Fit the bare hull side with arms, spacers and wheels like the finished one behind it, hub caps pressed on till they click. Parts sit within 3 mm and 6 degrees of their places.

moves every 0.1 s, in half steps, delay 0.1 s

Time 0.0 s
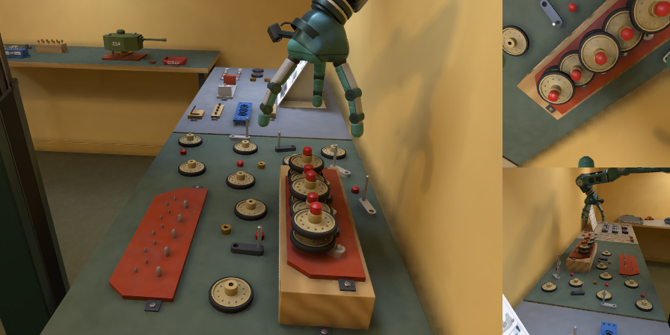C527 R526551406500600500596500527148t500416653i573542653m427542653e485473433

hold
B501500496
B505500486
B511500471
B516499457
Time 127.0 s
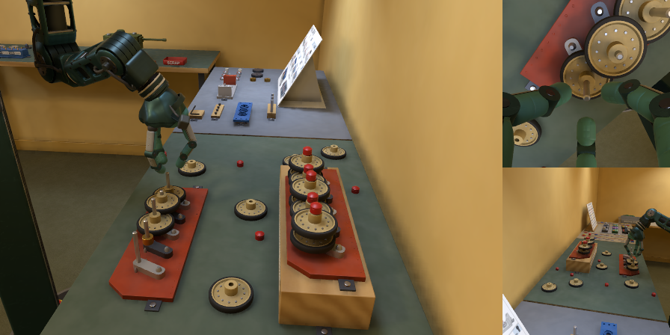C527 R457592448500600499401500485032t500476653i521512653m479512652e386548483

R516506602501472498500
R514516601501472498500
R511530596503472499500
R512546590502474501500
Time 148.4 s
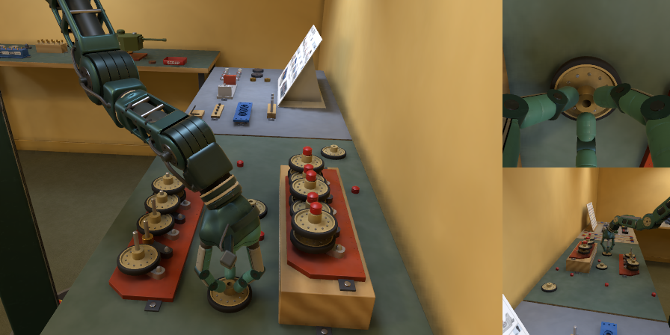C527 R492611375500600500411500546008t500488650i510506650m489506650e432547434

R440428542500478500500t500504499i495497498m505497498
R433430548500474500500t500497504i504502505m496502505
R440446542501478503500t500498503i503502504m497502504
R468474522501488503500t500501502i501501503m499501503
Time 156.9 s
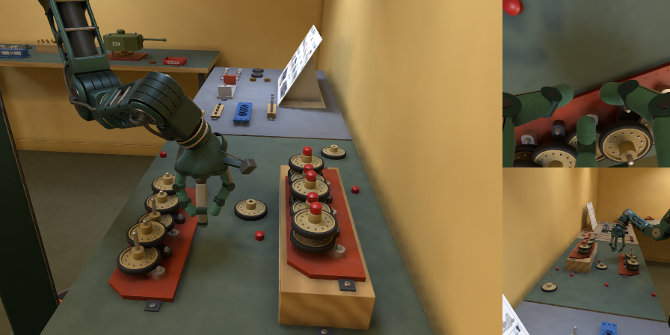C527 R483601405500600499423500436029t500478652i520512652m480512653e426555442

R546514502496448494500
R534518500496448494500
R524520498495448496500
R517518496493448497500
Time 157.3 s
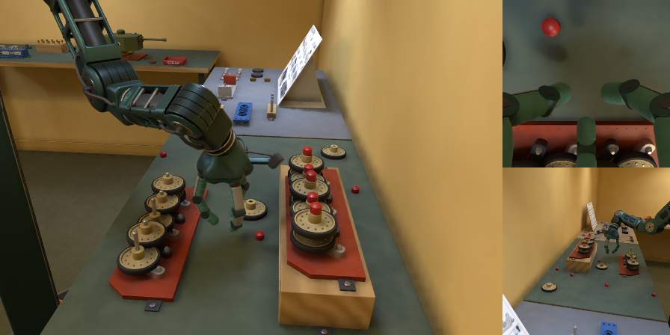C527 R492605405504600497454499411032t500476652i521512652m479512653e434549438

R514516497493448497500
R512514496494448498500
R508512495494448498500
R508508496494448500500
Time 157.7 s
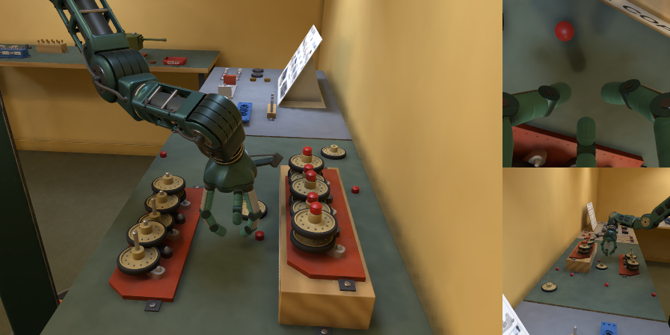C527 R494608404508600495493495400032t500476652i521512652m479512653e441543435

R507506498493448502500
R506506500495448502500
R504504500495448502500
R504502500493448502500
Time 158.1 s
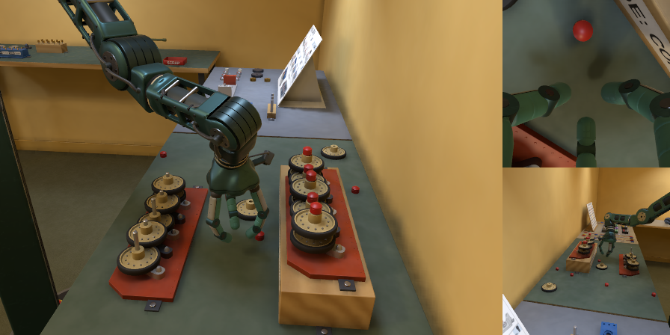C527 R496609404509599493532491406032t500476652i521512652m479512653e447536433

R504502501495448502500
R506500502495448502500
R506500502495448502500
R504500501494448504500
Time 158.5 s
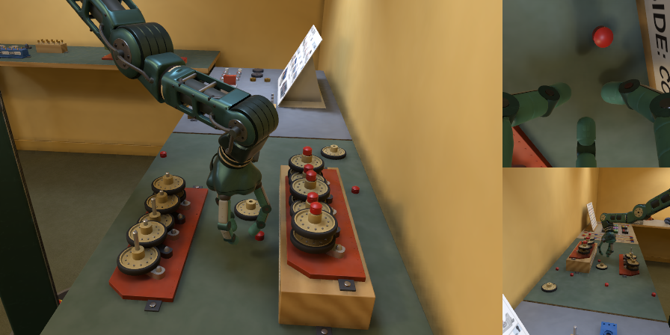C527 R497610404510599493567488426032t500476652i521512652m479512653e452531433

R503498503494448504500
R505498504494448504500
R504498506494448504500
R502496505494448504500
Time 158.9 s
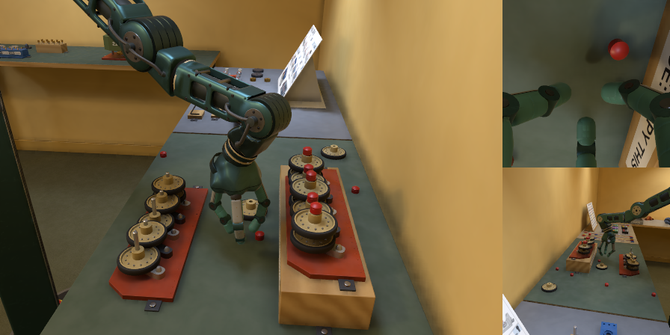C527 R498609405510599493590488459032t500476652i521512652m479512653e456530436

R502496505494448504500
R504496506496448505500
R504498508496448505500
R502496507496448505500
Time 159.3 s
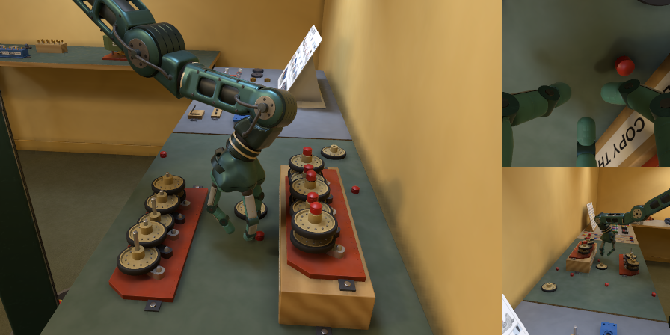C527 R498609406509599494600491498032t500476652i521512652m479512653e455534442

R502496507496448505500
R504496508497448503500
R503496510497448503500
R500496511496448505500
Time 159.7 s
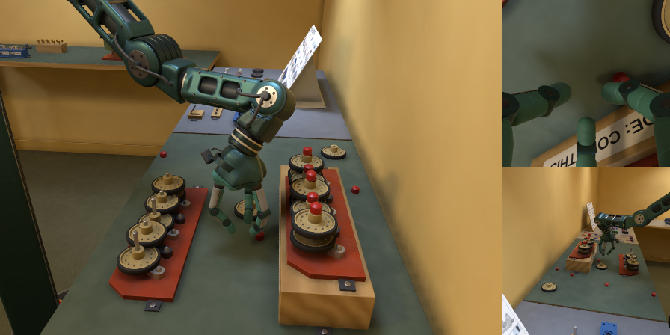C527 R499608408509599495593494537032t500476652i521512652m479512653e452541447

R500498511496448505500
R501498513496448505500
R501498513498448506500
R503500516499448504500
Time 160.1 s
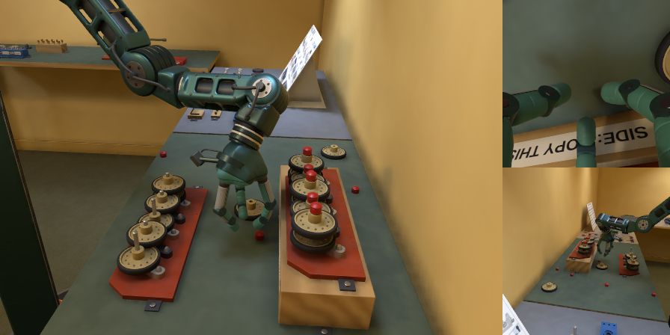C527 R499607410506600495571499571032t500476652i521512652m479512653e448547453

R502500518499448504500
R501500522499448504500
R503500527499448504500
R505502534500448504500
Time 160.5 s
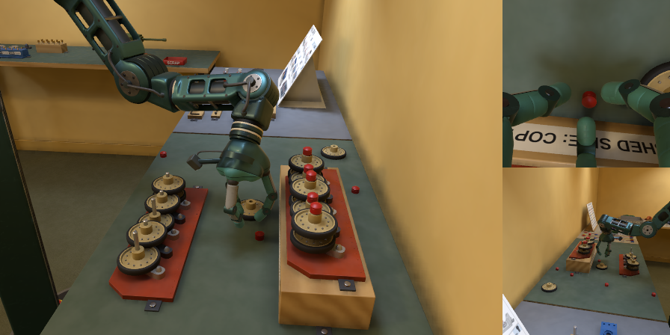C527 R499607415505600497537501593032t500476652i521512652m479512653e442552458

R504502542500448504500
R505504551500448504500
R507504560500448504500
R508500565500452504500
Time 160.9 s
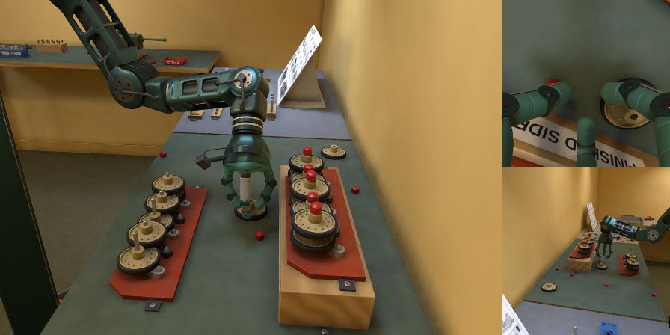C527 R501608426502600499498501600032t500476652i521512652m479512653e436557464

R507498560501462503500
R507500550502472501500
R504500536502480501500
R502498522501488503500
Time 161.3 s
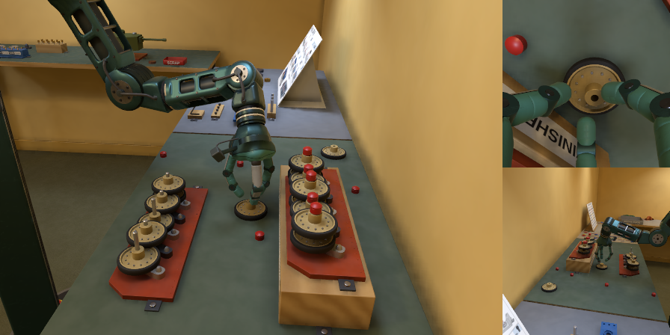C527 R502607437501600499475501597032t500476652i521512652m479512653e433559468

R502498511
hold
hold
R499512497
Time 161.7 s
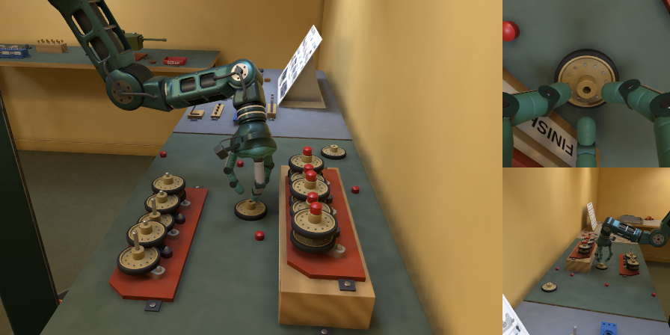C527 R502607439500600499472500596032t500476652i521512652m479512653e433559469

R497524497
R497530497
R498530499t500502500i498499500m503498500
R500524500t500505500i496498500m505497500
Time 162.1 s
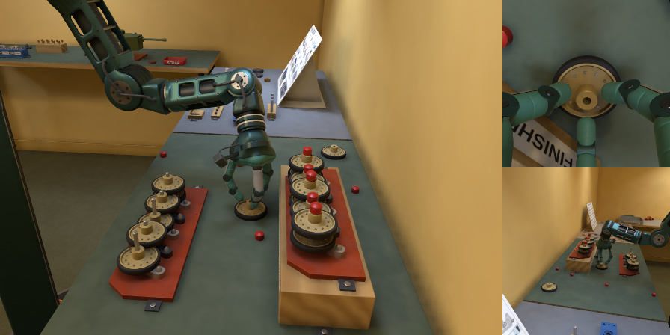C527 R502613438500600500473500596031t500476652i521512652m479512653e433559468

R500514500i496498500
Rt500505500i496497500m505497500
Rt500505500i496497500m505497500
Rt500505500i496497500m501500500
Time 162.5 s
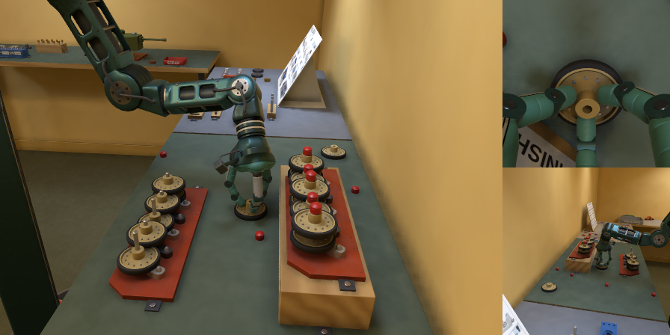C527 R502615438500600500473500596020t500483652i517510653m484509653e433559468

Rt500505500i499500500
Rt500504498i494496497m508496496
R498498499t500507495i488493493m515492492
R494488498t500507496i487493493
R489472496t500508496m513493493
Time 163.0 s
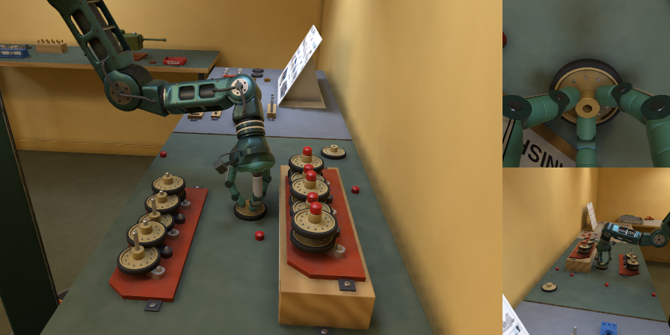C527 R502615438500600500473500596017t500484652i515509652m486508652e432560468

R469448486
R449428477t500509496i487493493m514492493
R435426469t500510495i485492492m515491492
R427432467t500512495i484491491m517491491
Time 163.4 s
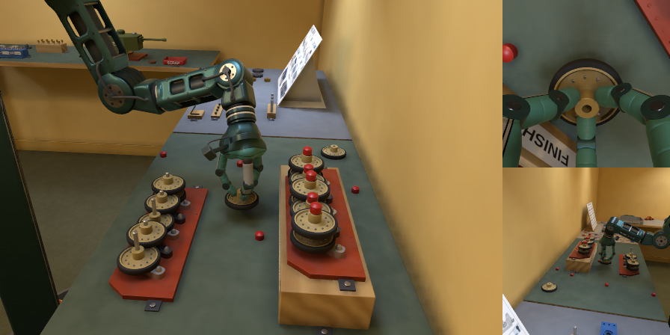C527 R493602434500600499473501596016t500484652i515509652m486508652e426562468

R422440463502498501500i484491491
R418448461t500512494
R411468458
R407486457
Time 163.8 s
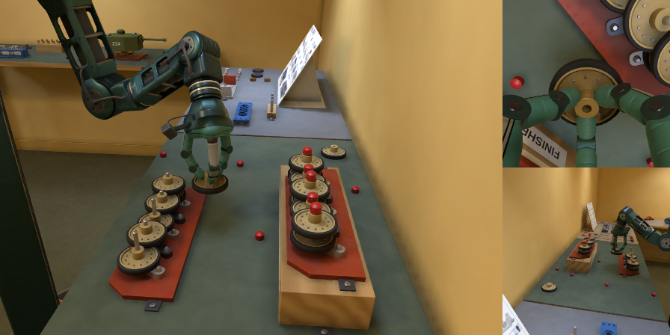C527 R476590426501600500472500596016t500485652i515509652m486508652e416565466

R407498457
R417502460
R440508473
R463512484
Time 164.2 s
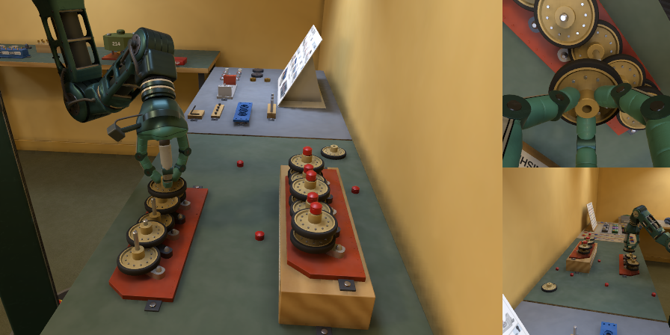C527 R457590417501600501472500596016t500485652i515509652m486508652e406567468

R484508492
hold
R500500500
hold
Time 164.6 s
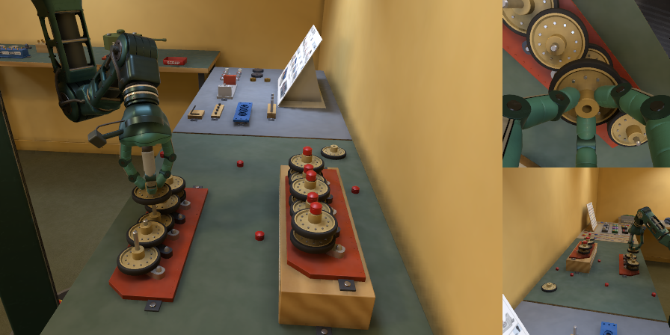C527 R453591416500600500472500596016t500485652i515509652m486508652e405567469

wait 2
R502504501
R501508503
R501512503
R500514500
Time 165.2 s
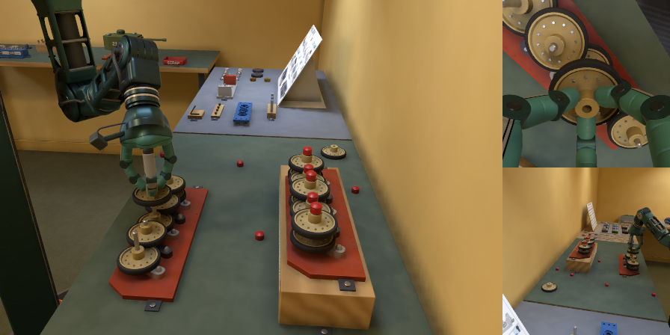C527 R453593416500600500472500596016t500485652i515509652m486508652e404567470

R500514500
R500514500
R500508500
hold
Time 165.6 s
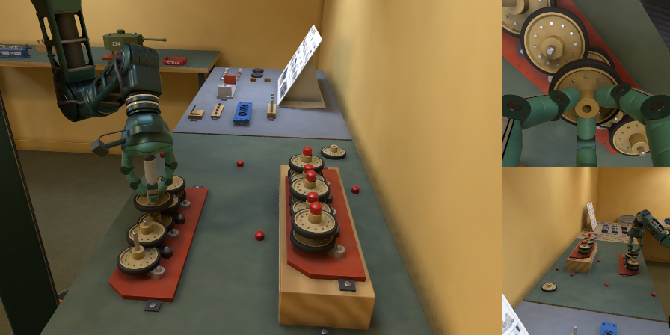C527 R453596416500600500472500596016t500485652i515509652m486508652e403567470

hold
R500506500
R500514500
R500522500
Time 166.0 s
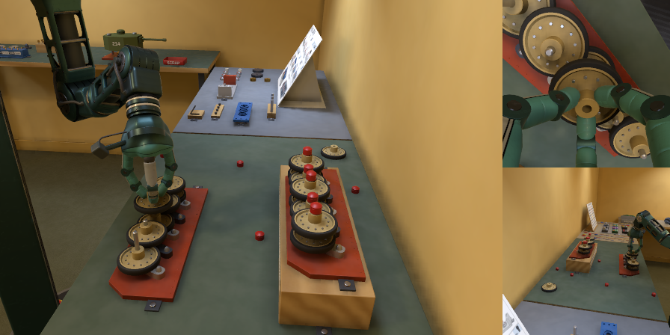C527 R453598416500600500472500596016t500485652i515509652m486508652e402567471

R500528500t500509495i487494493m513493493
R500524500t500503499i496498498m505498498
R500516500t500499500i501500500m499500500
R500508500t500499500m499501500
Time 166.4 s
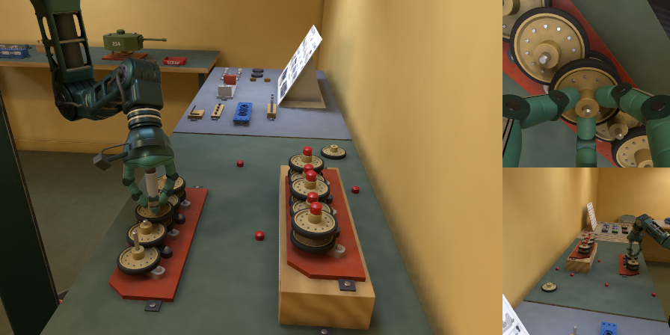C527 R454603416500600500472500596018t500484652i516509652m485509653e401568472

Rt500498500i501501500m499501500
Rt500498500i502501500m498501500
Rt500496500i504502500m495503500
Rt500496500i505503500m494503500
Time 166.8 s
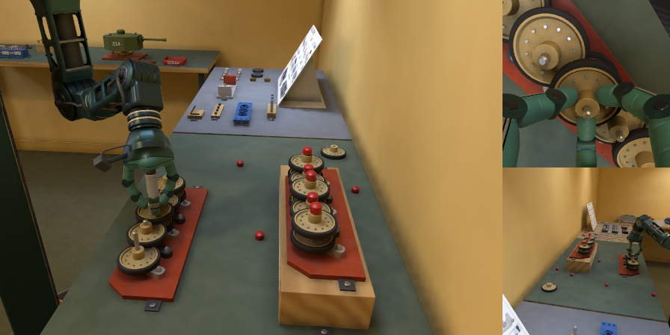C527 R454603416500600500472500596022t500481652i517510652m484510652e401568472

Rt500496500
R499498502t500496501i504502501m496502501
R499488502
R500472500i500500501m499500500
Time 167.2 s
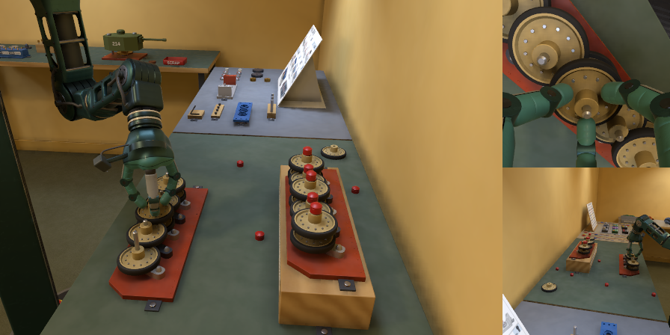C527 R453602416500600500472500596033t500476653i522513653m479512653e401568472

R501454498t500501500i498499500m501499500
R500452500
R500466500
R500482500
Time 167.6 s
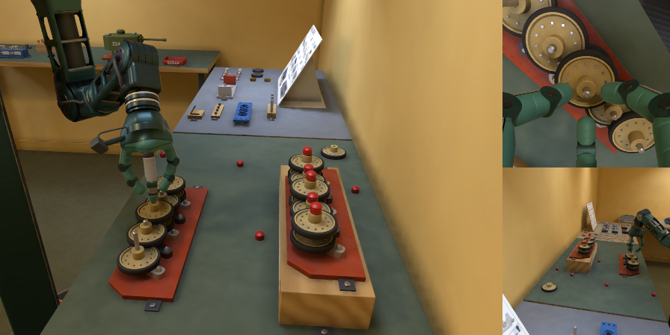C527 R453593416500600500472500596030t500477653i520512653m479512653e404567470

hold
hold
hold
B499500498
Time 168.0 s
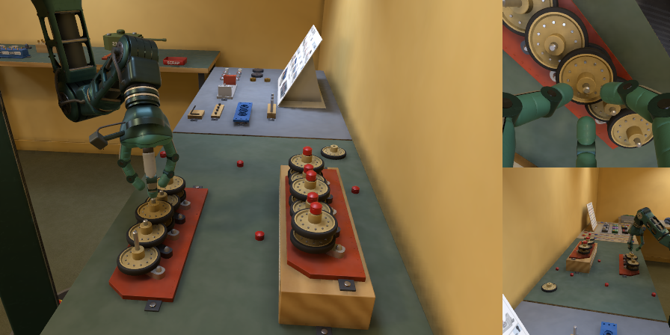C527 R453592416500600500472500596030t500477653i520512653m480512653e404567469

B497500489
B494500476
B490500462
R497500497500502500500 B486501450
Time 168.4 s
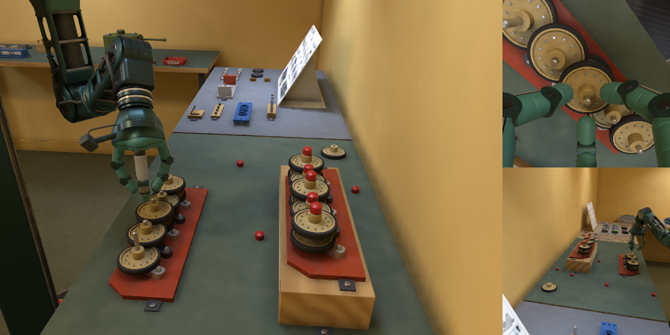C527 R448592410500600500478500598030t500477653i520512653m480512653e402567466

B484501440
B482501434
B481501430
B480501426
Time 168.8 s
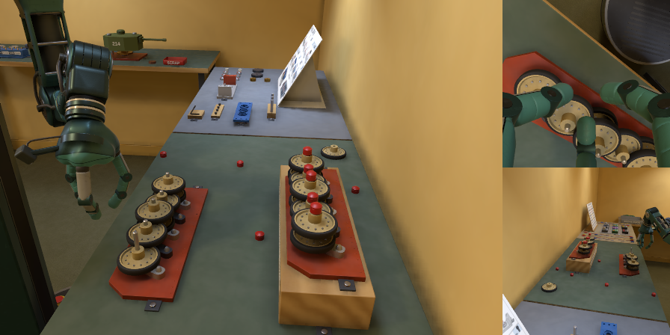C527 R428592394500600500499500600030t500477653i520512653m480512653e395567458

B480502425
B480501427
B482501433
B484501440
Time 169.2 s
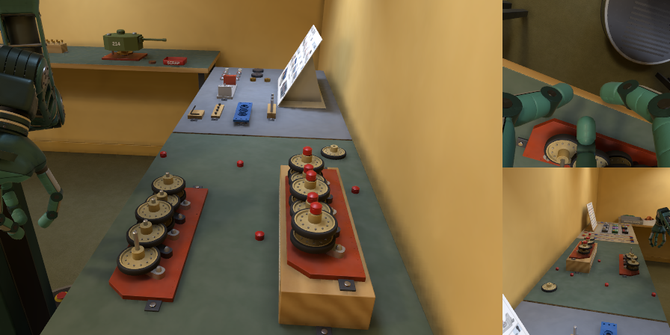C527 R404592381500600500520500598030t500477653i520512653m480512653e385567451

B486501448
B489501460
B492501473
B496500486
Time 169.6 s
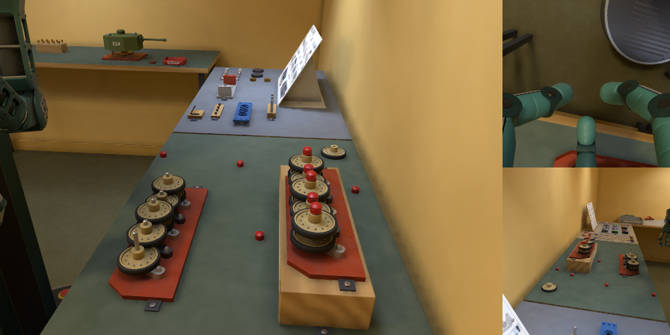C527 R388592376500600500533500594030t500477653i520512653m480512653e379567448

R504500501 B502500496
B511500500
B523500501
B535500500
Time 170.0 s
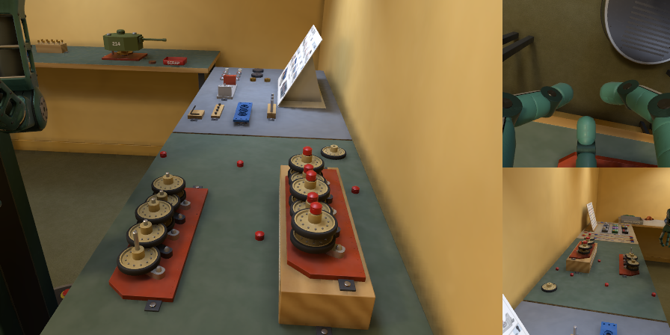C527 R391592376501600500534500594030t500477653i520512653m480512653e383567448

R507500498499498502500 B545500499
B553500498
B559500498
B562500498
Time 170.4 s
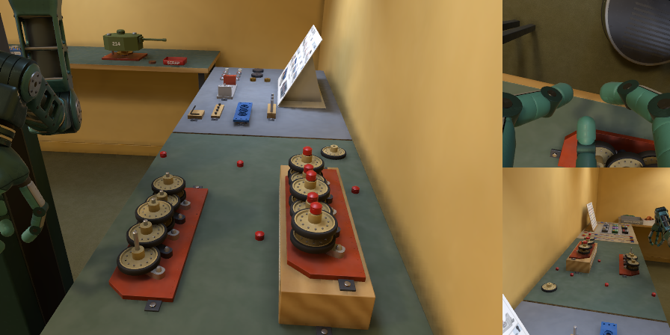C527 R414592374500600500533500594030t500477653i520512653m480512653e406567446

B563500498
B562500498
B559500499
B554500499
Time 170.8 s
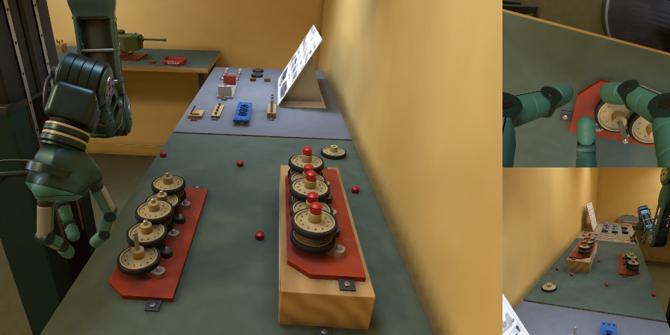C527 R442592372500600500534500594030t500477653i520512653m480512653e433567444

B546500499
R497500501 B536500499
B525500500
B513500500
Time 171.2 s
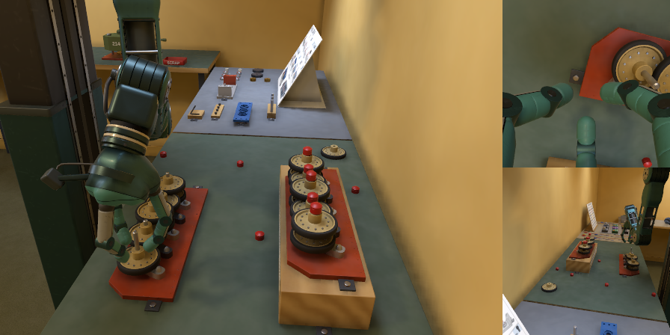C527 R459592370499600500534500594030t500477653i520512653m480512653e450567443

hold
hold
hold
hold
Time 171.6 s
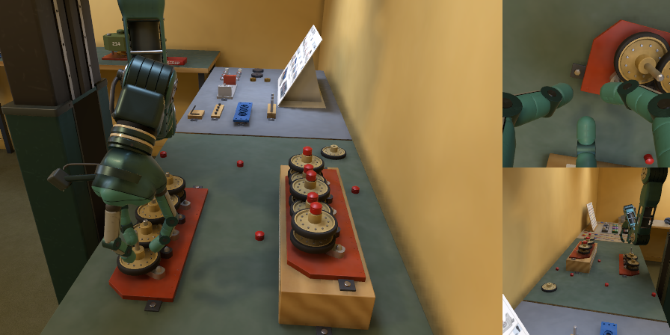C527 R458592370500600500534500594030t500477653i520512653m480512653e450567442

hold
R512486507500496500500
R525468514500492500500t500498500i501501500m499500500
R544448525500486500500
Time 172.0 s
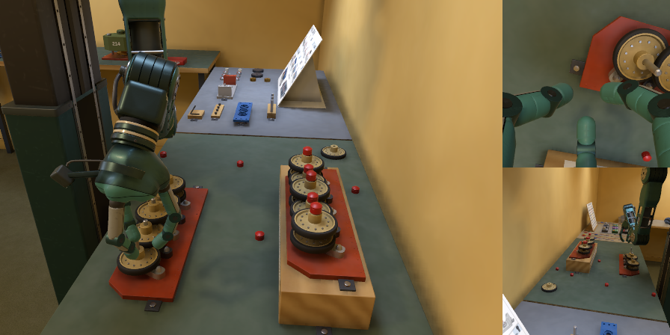C527 R462589372500600500531500595030t500477653i520512653m480512653e451567442

R561434536500480500500
R575434545502476501500
R581444551502472501500
R585466557503468499500
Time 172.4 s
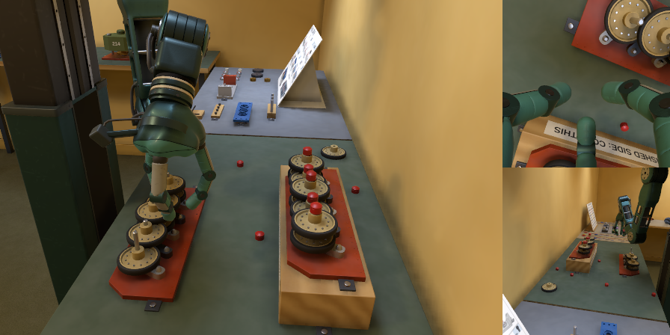C527 R477575381499600499514501599032t500475653i521512653m479512653e457566438

R588486562503466499500
R588496567500464500500
R589500569501464498500
R587500571503464499500
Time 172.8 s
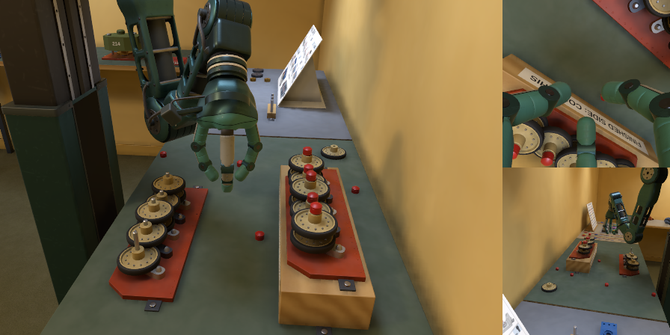C527 R496573395499600499487501599032t500475653i521512653m479512653e462566441

R584500574503464499500
R580502577503466499500
R580502579503466499500
R576502582501468498500
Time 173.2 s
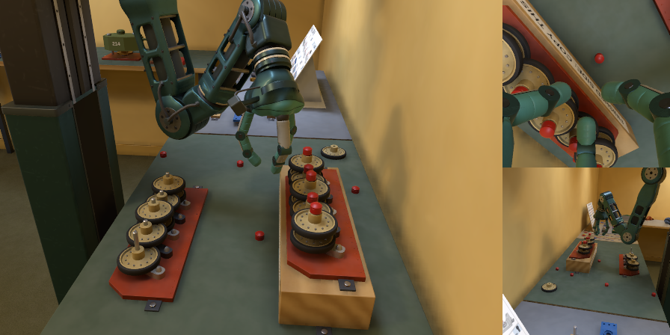C527 R514573412499600500461500592032t500475653i521512653m479512653e467565445

R576500584501468498500
R570500586502470501500
R570500588503470499500
R565502590503472499500
